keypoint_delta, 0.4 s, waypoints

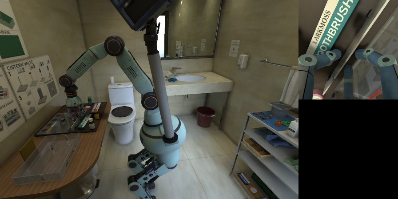R -484 478 808, 0 100 0, -99 0 -10, 31, tips 0 -24 147, 20 12 147, -20 12 147. Base. Camera 516, -1 41 91, 100 2 0

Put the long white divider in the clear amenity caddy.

R500500500489499499511499501t500505500i495497500m505497500
